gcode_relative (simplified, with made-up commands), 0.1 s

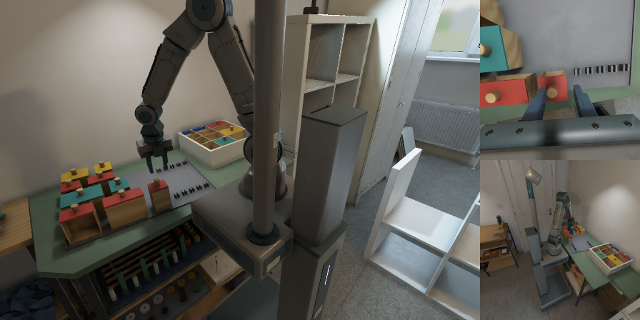R 396 208 174, 16 -3 -99, -17 -99 0, 42. Base. Camera -382 501 617, 65 -59 -48, -68 -74 -2

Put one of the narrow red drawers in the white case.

G91 G1 X-1.3 Y4.0 Z-3.9 A0.1 B0.1 C0.2 S42.5
